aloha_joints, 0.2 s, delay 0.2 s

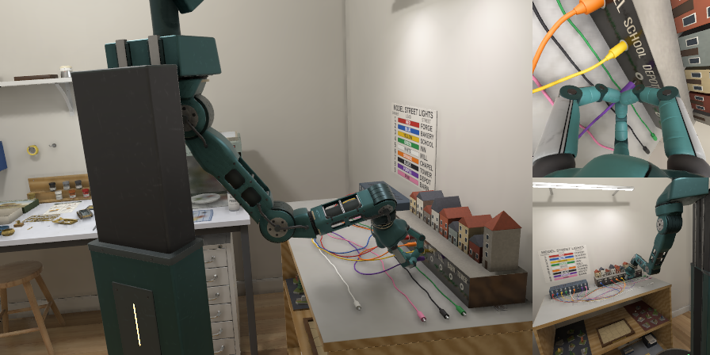R joints 64 29 78 35 -94 48, 395 -479 42, 34 -53 -78, -52 -79 32, 1, tips 0 -10 137, 5 3 134, -9 5 137. Torso joints 666. Base. Camera -766 -664 572, 85 47 -24, 47 -88 -7
[1.118, 0.508, 1.364, 0.616, -1.644, 0.843, 0.01, 0.000, -0.010, 0.137, 0.005, 0.003, 0.134, -0.009, 0.005, 0.137, 0.666, 0.000, 0.000, 0.000]

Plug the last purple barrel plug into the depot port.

[1.116, 0.514, 1.344, 0.614, -1.631, 0.839, 0.00, 0.000, -0.001, 0.131, -0.001, 0.000, 0.129, 0.001, -0.001, 0.130, 0.666, 0.000, 0.000, 0.000]
